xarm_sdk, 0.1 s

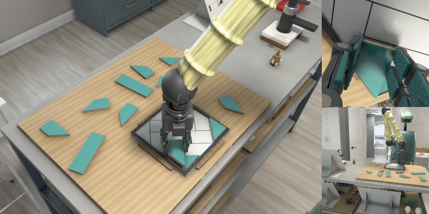R 571 -25 928, -1 0 -100, -69 -72 1, 46. Base. Camera 244 398 1675, 45 -49 -74, -72 -69 2
arm.set_servo_cartesian([570.9, -25.0, 927.8, 179.5, 0.1, -43.7])
arm.set_gripper_position(345)
base.move(0.0, 0.0, 0.0)

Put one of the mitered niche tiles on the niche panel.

arm.set_servo_cartesian([571.0, -24.2, 922.6, 179.6, 0.1, -43.7])
arm.set_gripper_position(271)
base.move(0.2, 0.0, 0.0)
